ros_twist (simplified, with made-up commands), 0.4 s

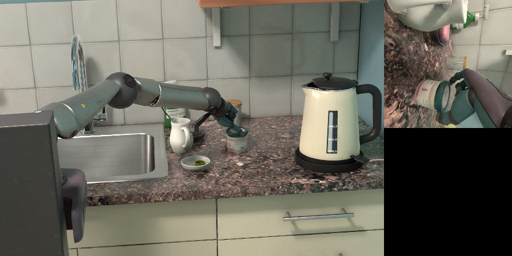R 685 -590 256, 15 -70 -69, 98 19 2, 49, tips 14 4 124, 15 90 125, 7 45 63, -10 43 56, -22 42 51. Camera -1260 -211 920, 94 -11 -31, -13 -99 -3

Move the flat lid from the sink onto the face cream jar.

twist: {linear: {x: 0.001, y: 0.000, z: -0.021}, angular: {x: 0.00, y: 0.00, z: 0.00}}
gripper: {position: 0.033}
thumb: {thumb_x: 0.000, thumb_y: 0.000, thumb_z: 0.000}
index: {index_x: 0.000, index_y: 0.000, index_z: 0.000}
middle: {middle_x: 0.000, middle_y: 0.000, middle_z: 0.000}
ring: {ring_x: 0.000, ring_y: 0.000, ring_z: 0.000}
little: {little_x: 0.000, little_y: 0.000, little_z: 0.000}
